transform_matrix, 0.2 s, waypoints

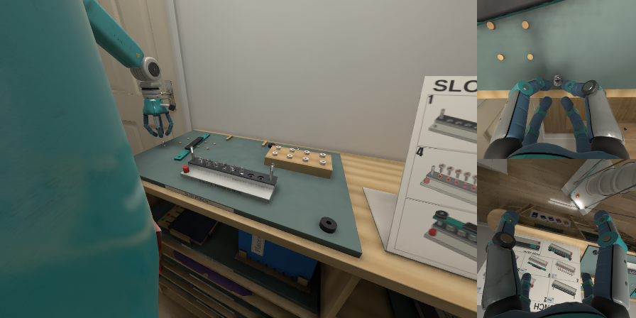R 383 -167 318, 0 0 -100, 0 100 0, 126, tips 0 -73 123, 72 0 123, 0 72 123, -72 0 123. L 222 729 68, 0 0 -100, -27 -96 0, 25, tips 0 19 123, 19 0 123, 0 -19 123, -19 0 123. Base. Head 55 28. Camera 128 75 268, 51 72 -47, 82 -57 0
right matrix: -1.000 0.001 -0.003 0.383 0.001 1.000 0.003 -0.167 0.003 0.003 -1.000 0.318; gripper: 0.126; thumb: 0.000 -0.073 0.123; index: 0.072 0.000 0.123; middle: 0.000 0.072 0.123; ring: -0.072 0.000 0.123
left matrix: 0.963 -0.270 0.003 0.222 -0.270 -0.963 0.000 0.729 0.003 -0.001 -1.000 0.068; gripper: 0.025; thumb: 0.000 0.019 0.123; index: 0.019 0.000 0.123; middle: 0.000 -0.019 0.123; ring: -0.019 0.000 0.123
base: 0.000 0.000 0.000
head: 0.960 0.488

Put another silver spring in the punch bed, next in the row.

right matrix: -1.000 -0.001 0.000 0.383 -0.001 1.000 0.000 -0.167 0.000 0.000 -1.000 0.317
left matrix: 0.963 -0.270 0.003 0.223 -0.270 -0.963 0.005 0.730 0.001 -0.006 -1.000 0.062; thumb: 0.000 0.018 0.123; ring: -0.018 0.000 0.122
head: 0.958 0.488
